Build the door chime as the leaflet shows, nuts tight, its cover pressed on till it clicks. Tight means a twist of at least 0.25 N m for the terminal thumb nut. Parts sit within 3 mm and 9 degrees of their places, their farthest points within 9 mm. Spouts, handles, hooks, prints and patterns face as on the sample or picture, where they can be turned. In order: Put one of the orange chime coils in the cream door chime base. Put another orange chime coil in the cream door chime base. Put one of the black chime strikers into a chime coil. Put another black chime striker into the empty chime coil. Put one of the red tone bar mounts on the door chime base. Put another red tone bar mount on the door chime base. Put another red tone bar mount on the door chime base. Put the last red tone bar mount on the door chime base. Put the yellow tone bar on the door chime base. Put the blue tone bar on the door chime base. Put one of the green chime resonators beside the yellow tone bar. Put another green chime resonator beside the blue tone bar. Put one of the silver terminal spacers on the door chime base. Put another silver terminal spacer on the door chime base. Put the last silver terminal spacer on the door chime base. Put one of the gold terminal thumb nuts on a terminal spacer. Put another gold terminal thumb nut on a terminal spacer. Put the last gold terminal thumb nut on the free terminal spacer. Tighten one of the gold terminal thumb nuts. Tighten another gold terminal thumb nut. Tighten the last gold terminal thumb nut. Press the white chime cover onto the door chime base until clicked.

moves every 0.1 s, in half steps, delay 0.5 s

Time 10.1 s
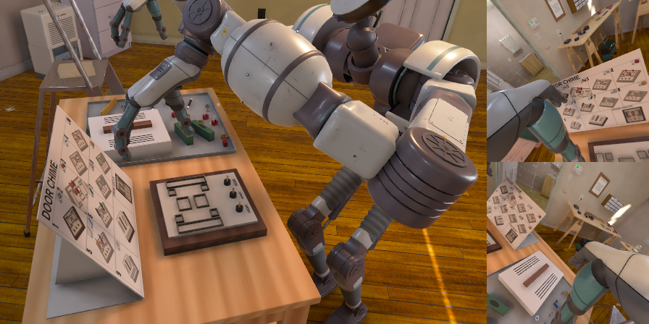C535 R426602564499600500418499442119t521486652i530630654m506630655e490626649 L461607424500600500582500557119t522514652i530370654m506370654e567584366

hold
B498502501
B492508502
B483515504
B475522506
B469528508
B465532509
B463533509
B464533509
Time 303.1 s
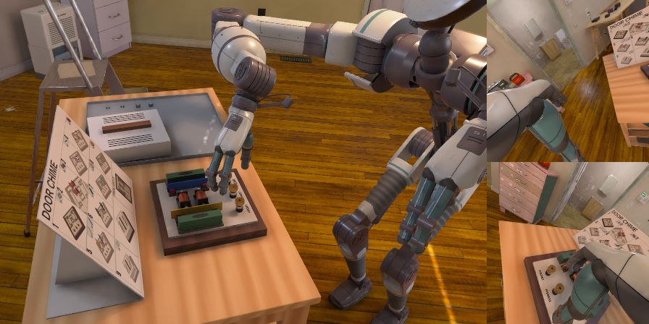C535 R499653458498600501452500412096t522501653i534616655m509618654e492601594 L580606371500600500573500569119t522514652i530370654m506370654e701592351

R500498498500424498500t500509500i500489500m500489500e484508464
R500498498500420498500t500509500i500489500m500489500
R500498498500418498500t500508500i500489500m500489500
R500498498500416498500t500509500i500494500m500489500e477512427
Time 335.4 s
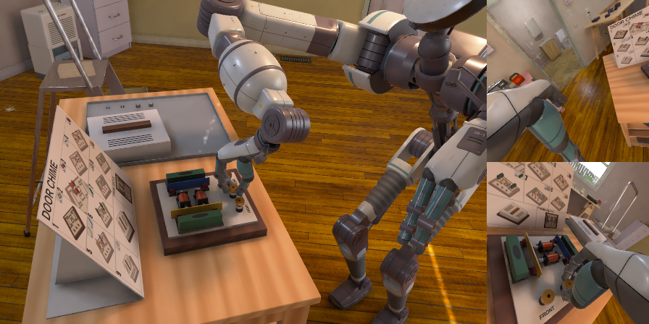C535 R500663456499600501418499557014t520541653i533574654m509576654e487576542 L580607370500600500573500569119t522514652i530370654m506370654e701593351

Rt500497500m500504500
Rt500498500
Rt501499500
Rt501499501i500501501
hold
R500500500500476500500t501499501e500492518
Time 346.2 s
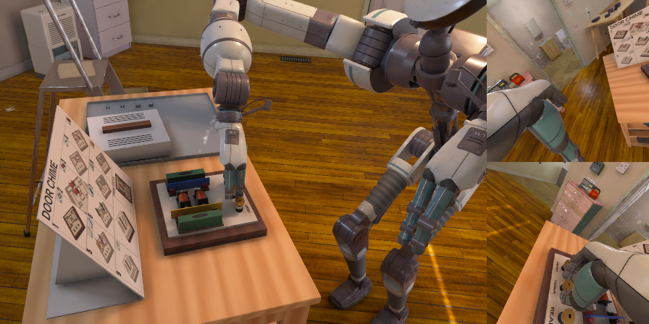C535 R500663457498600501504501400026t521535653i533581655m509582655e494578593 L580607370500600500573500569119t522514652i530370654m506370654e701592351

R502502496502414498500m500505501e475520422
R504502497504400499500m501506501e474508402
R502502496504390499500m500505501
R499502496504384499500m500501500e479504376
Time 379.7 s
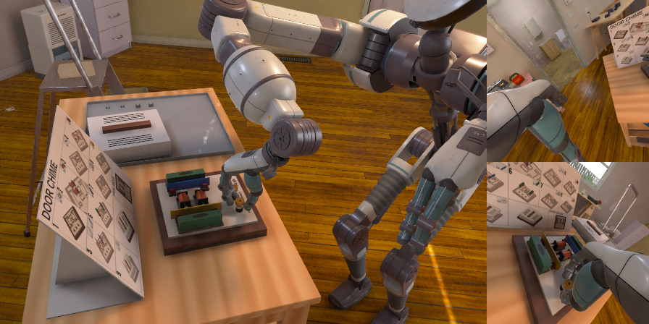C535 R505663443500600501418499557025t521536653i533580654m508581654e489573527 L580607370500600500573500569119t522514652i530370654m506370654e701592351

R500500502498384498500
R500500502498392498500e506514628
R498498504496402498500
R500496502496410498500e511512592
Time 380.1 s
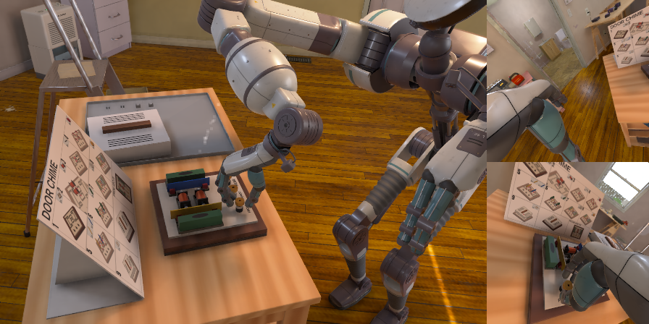C535 R505661443500600502401499515026t522535653i533581654m508581654e488570537 L580607370500600500573500569119t522514652i530370654m506370654e701592351

R498498502496422498500
R498500502498434498500e512484536
R498502502498440498500
R498498500498442498500e507486509
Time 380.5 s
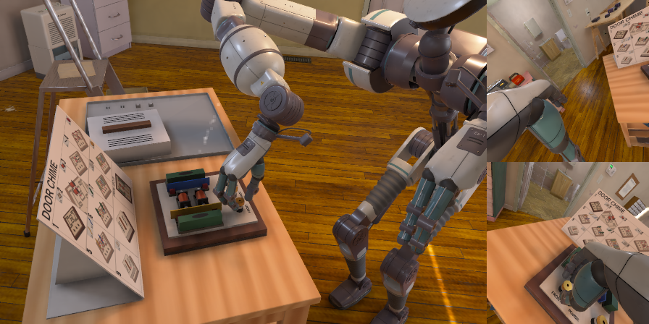C535 R505661443499600503421501438026t521535653i533581654m508581654e488571563 L580607370500600500573500569119t522514652i530370654m506370654e701592351

R498498500498444498500e499514508
R498498500498446498500e492544513
R498500500498448498500e488572513
R498500500500448498500e486584502
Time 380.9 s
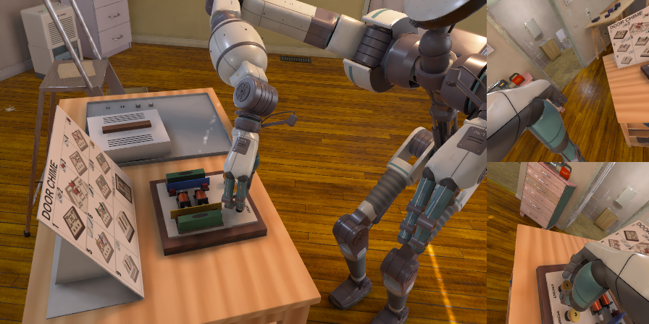C535 R505661444498600502468501405026t521535653i533581654m508581654e490571576 L580607371500600500573500569119t522514652i530370654m506370654e701592351

R498500500500444498500e485576492
R498500500500436498500
R500504500502430498500
R498500498502424498500
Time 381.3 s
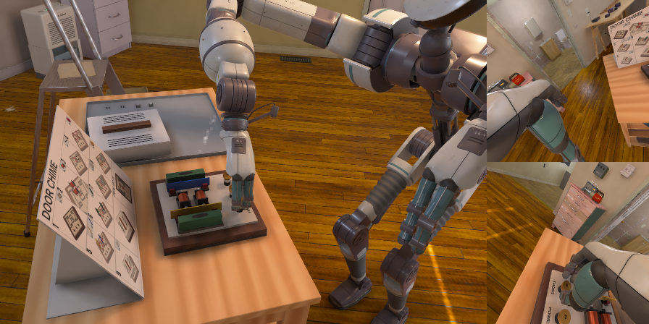C535 R504660444497600501508501400026t521535653i533581654m508581654e490573578 L580607370500600500573500569119t522514652i530370654m506370654e701592351

R498502498502412498500e485522422
R498502498502400498500
R498506498502390500500e490514388
R500516498502390500500
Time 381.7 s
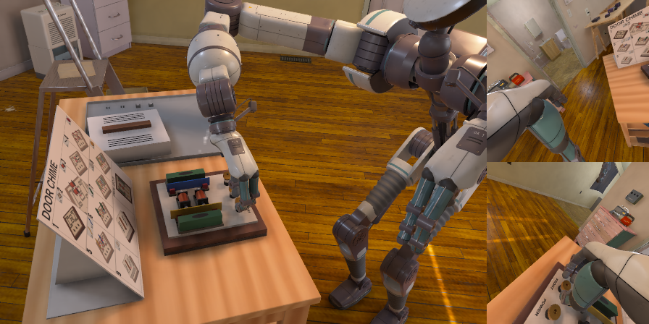C535 R504661444498600500547501412026t521535653i533581654m508581654e488588577 L580607371500600500573500569119t522514652i530370654m506370654e701592351

R500510496504426500500e498506415
R500506498504470500500e501494462
hold
hold
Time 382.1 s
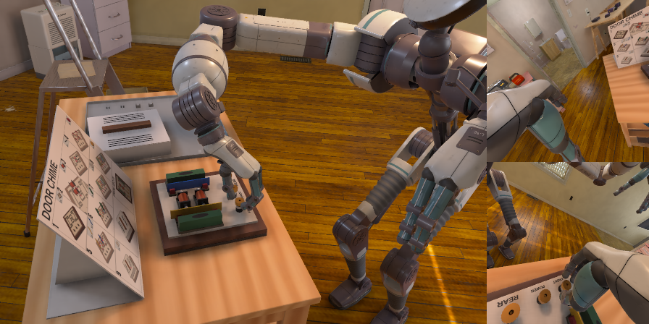C535 R504660444498600499590501457026t521535653i533581654m508581654e485594562 L580606370500600500573500569119t522514652i530370654m506370654e701592351

hold
hold
Rt500502500i500498500m501498500
Rt500503500i500496500m501496500
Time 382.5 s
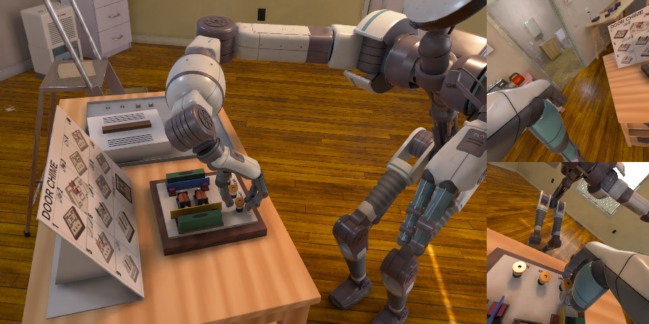C535 R504663443499600498600501509026t521535653i533581654m508581654e484596547 L580607370500600500573500569119t522514652i530370654m506370654e701592351

Ri500496500
Rt500503500i500496500m500496500
Ri500497500m500497500
Rt500502501m500497501
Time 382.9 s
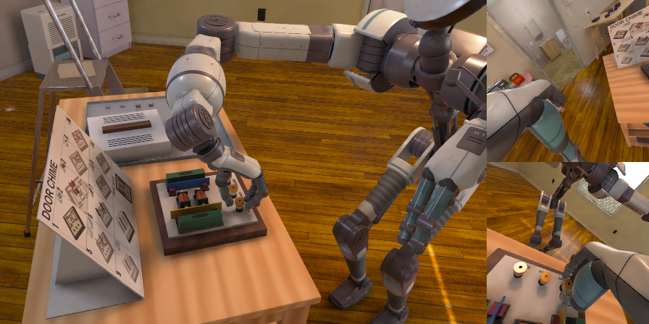C535 R504663443499600499600501509026t521535653i533581654m508581654e484595546 L580606370500600500573500569119t522514652i530370654m506370654e701592351

Rt500502500m500499500
Rt501516495i499492497m499493497
Rt503529489i498485495m499487493
Rt503526490i498486495
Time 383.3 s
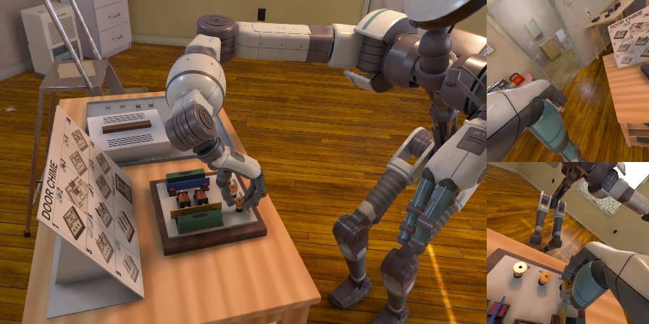C535 R504663443499600499600501509018t522538653i534576655m509577654e484595546 L580607370500600500573500569119t522514652i530370654m506370654e701592351

Rm499487495
Rt502523492
R500500500502520500500m499489496
R500500502502560500500t502521493i497488496m499490496
R500500502500592502500t502519494i498490497m499491496e503494593
R500500504498604502500t502517495i498491497m500492497
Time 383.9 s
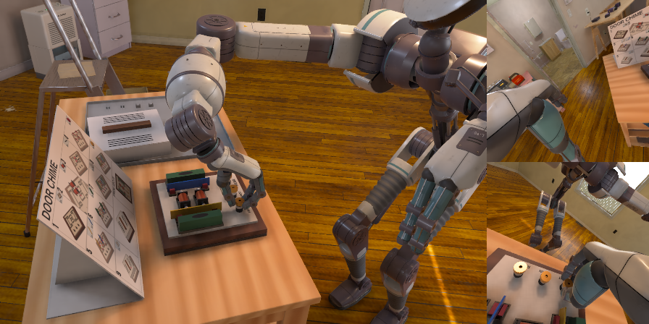C535 R504663443499600499600501509013t522541652i534574654m509575653e484595546 L580607370500600500573500569119t522514652i530370654m506370654e701592351

R500500502498602502500t501515495m500493497e512482602
R500500502498592500500t501514495i498491497e514472584
R502500500496584500500t501513496i498492498m500493497
R500500500496574501500t501514496
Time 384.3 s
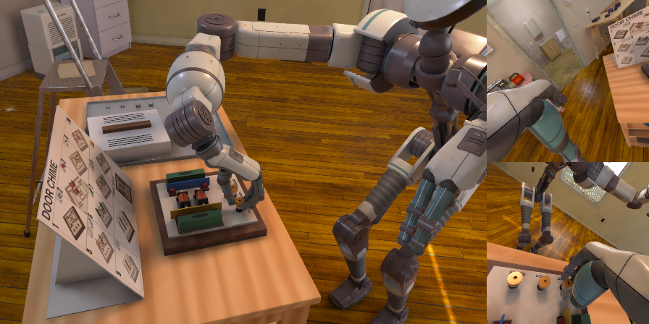C535 R504663444499600501598502481013t522541652i534575654m509574654e484596551 L580607370500600500573500569119t522514652i530370654m506370654e701592351

R500500502498566502500t502517495i499491497m500493497e511470542
R500500500498560502500
R500500500498560502500
R502500500500560502500t502516495i498492497
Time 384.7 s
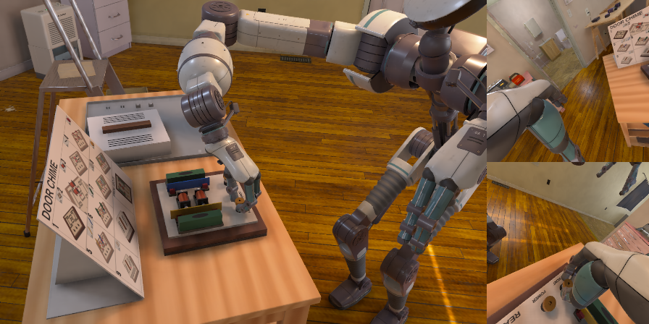C535 R504663444498600502563502422014t522540652i534574654m509574654e486591570 L580606370500600500573500569119t522514652i530370654m506370654e701592351

R502500500500560502500
R502500500500560502500
R500500500500564502500
R500500500500570502500
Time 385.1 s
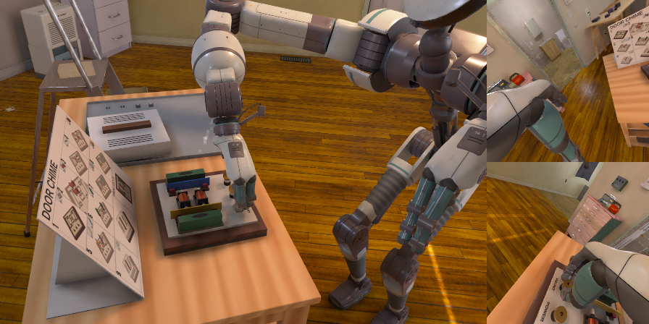C535 R504663444499600501519501402013t521540653i534573654m509574654e489585579 L580607370500600500573500569119t522514652i530370654m506370654e701592351

R500500500500576502500e489502456
R500500498502584502500 Le500498500
R500500498502592502500t502517495m499492497e485492409
R500500498502598502500e488488388 Le498506498
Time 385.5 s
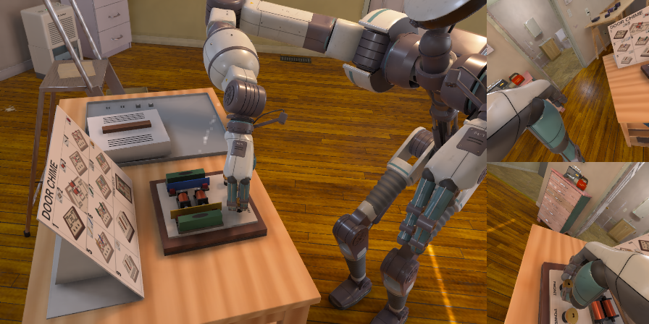C535 R504662444499600501481501402014t521540653i534574654m509575654e489583580 L580607370500600500573500569119t522514652i530370654m506370654e701592351

R500500496501604504500t502518494i498491497
R500500498504606502500e496500371
R500500498504606502500i498492498e504488371
R500500496506604503500e518446371
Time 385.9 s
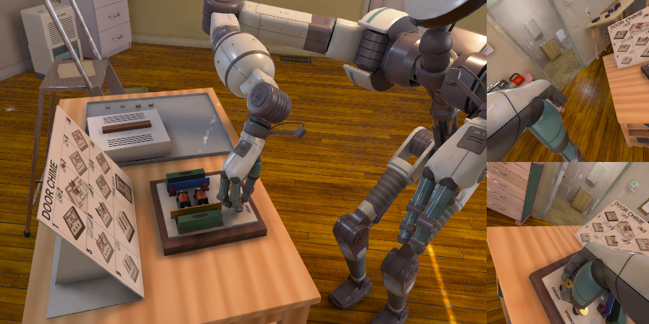C535 R505663444500600501427501432013t521540653i534574654m509574654e487584572 L580607371500600500573500569119t522514652i530370654m506370654e702591352

R500500498506602503500e534406375
R500498498504572502500t503517495e531420415
R500498498504532500500t503516495i499493497m500493497
Rt504515496
